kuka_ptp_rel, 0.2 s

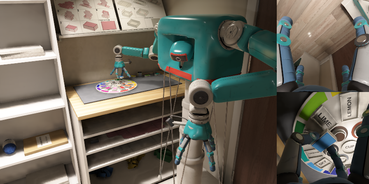R joints -21 47 39 87 50 -99 -69, 165 -700 67, -1 0 -100, 82 57 -1, 25, tips 0 -18 123, 90 0 114, 0 20 123, -93 0 111. L joints 22 80 -39 116 -106 78 -50, 343 424 108, 0 0 -100, 0 -100 0, 126, tips 0 73 123, 73 0 123, 0 -73 123, -73 0 123. Torso joints 528. Base. Camera 753 869 550, -40 -85 -35, -90 44 -4

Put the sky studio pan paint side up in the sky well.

R: PTP_REL {A1 10.34, A2 3.65, A3 -6.27, A4 -9.68, A5 -2.05, A6 1.15, A7 1.23}
R: GRIP(10.4)
